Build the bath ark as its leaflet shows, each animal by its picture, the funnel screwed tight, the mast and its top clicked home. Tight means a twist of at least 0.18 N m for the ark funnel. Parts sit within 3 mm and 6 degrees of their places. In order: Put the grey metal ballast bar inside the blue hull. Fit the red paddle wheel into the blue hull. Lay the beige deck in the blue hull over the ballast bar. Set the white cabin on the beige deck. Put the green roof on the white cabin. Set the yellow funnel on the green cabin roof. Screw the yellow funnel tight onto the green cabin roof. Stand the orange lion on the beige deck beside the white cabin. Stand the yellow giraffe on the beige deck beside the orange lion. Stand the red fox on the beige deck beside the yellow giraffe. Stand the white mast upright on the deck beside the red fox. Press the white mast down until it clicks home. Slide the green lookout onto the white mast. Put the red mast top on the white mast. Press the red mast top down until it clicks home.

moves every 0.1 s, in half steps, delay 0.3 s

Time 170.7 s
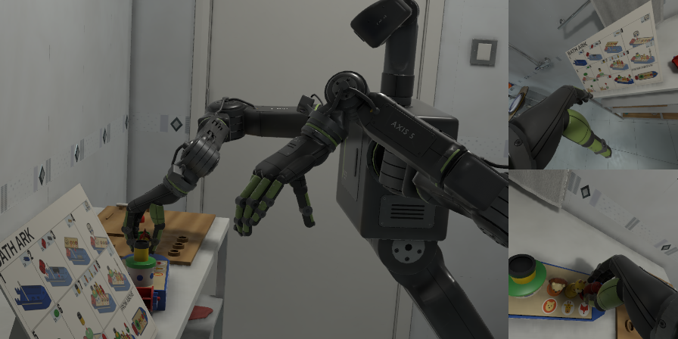C512 R448637673497599489403500524020t514527625i521563626m504562625r488578622l472580609e487579749 L511589564500600500591500542096t515512623i521394624m504394625r487393622l472396602e593573538

R504514499
R502520500
R502522501
R502514501
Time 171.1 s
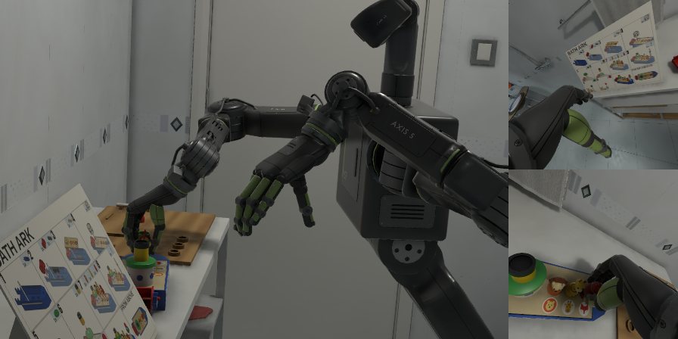C512 R449639673498599489403501523020t514527625i521563626m504562625r488578622l472580609e487580748 L511589564500600500591500542096t515512623i521394624m504394625r487393622l472396602e593573538

R502504501
hold
hold
hold
